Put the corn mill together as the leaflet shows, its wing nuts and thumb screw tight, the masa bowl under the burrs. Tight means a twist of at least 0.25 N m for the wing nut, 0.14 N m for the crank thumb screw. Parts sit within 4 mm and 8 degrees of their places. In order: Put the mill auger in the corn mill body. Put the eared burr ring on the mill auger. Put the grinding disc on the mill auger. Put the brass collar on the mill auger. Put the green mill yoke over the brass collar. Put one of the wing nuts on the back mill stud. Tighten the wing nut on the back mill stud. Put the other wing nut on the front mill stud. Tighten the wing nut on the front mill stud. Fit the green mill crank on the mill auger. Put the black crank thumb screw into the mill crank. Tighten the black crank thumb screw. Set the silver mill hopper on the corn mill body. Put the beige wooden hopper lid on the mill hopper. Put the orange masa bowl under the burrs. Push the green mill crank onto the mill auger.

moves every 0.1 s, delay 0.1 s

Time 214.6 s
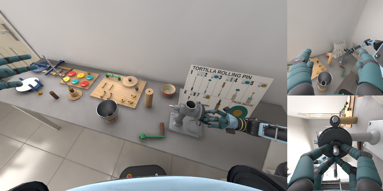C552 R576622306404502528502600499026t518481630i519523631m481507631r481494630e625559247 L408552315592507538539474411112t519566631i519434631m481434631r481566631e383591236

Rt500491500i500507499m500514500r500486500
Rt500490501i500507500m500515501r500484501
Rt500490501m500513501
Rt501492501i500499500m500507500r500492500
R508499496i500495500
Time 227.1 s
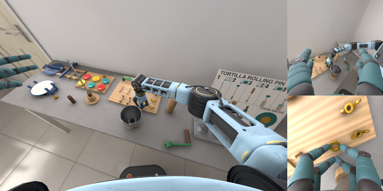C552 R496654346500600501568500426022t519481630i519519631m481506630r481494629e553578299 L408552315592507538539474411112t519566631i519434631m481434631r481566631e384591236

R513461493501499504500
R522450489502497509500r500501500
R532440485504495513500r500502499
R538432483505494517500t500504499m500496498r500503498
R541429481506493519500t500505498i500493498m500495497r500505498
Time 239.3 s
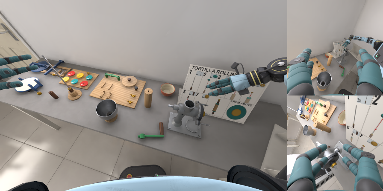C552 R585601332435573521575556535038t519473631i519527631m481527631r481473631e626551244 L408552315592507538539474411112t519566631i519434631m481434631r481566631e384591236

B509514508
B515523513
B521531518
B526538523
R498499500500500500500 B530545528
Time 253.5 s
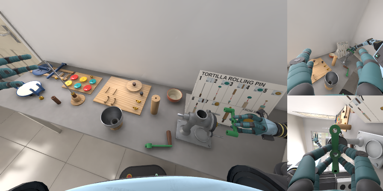C552 R605618295405509530510599503010t519487630i519513630m481513631r481487631e626553240 L408552315592507538539474411112t519566631i519434631m481434631r481566631e383591236

hold
R497504495
hold
hold
hold
hold
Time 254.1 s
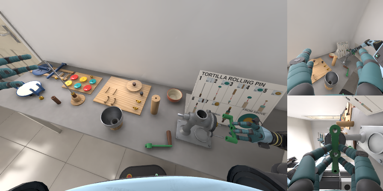C552 R605623291405500530500600500010t519487630i519513630m481513631r481487631e625560245 L408552315592507538539474411112t519566631i519434631m481434631r481566631e384591236

hold
hold
R499499500
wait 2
R498499499
R496499500500499500500
R493498501
R492498501500498499500
R492498501
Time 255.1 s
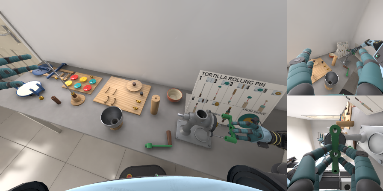C552 R604623292404500530500600500010t519487630i519513630m481513631r481487631e625560245 L408552315592507538539474411112t519566631i519434631m481434631r481566631e384591236

R493498501
R492499501
R492499501
R492499501
R492499501
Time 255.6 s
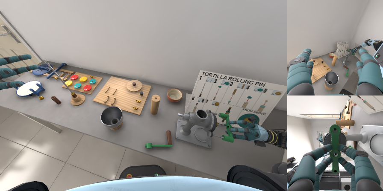C552 R601622293404501528501600500010t519487630i519513630m481513631r481487631e625559245 L408552315592507538539474411112t519566631i519434631m481434631r481566631e384591236

R493499501
R493499501
R493499501
R492499501
R492499501
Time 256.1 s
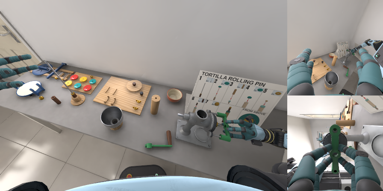C552 R598622294404501528501600500010t519487630i519513630m481513631r481487631e625558244 L408552315592507538539474411112t519566631i519434631m481434631r481566631e384591236

R492499501
R492499501
R490499501
R499498498
hold
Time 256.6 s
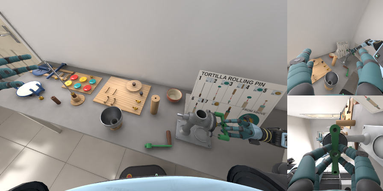C552 R595623294404500528501600500010t519487630i519513630m481513630r481487631e624558244 L408552315592507538539474411112t519566631i519434631m481434631r481566631e383591236

hold
hold
hold
hold
R501500499
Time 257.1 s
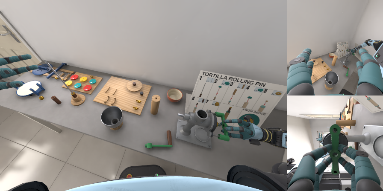C552 R596622294404501528501600500010t519487630i519513630m481513630r481487631e625558244 L408552315592507538539474411112t519566631i519434631m481434631r481566631e384591236

R501500499
R501500499
hold
R499499499m500477489r500525487
R497499500
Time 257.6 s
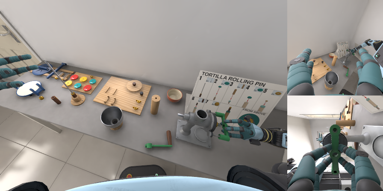C552 R597623294404501528501600500010t519487630i519513630m481513630r481487631e625558244 L408552315592507538539474411112t519566631i519434631m481434631r481566631e384591236

R495499500
R494499501
R493499501
R493499501
R493499501
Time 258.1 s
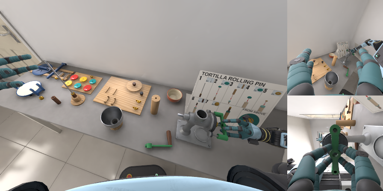C552 R595623295404501528501600500010t519487630i519513630m481513631r481487631e625558244 L408552315592507538539474411112t519566631i519434631m481434631r481566631e384591236

R493499501
R493499501
R493499501
R493499501
R493499501
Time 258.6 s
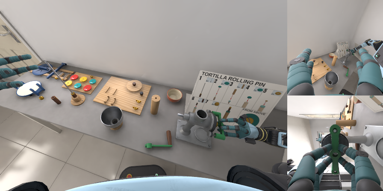C552 R592623295404501528501600500010t519487630i519513630m481513631r481487631e625558244 L408552315592507538539474411112t519566631i519434631m481434631r481566631e384591236

R492499502
R492499502
R494499501
hold
R498499500
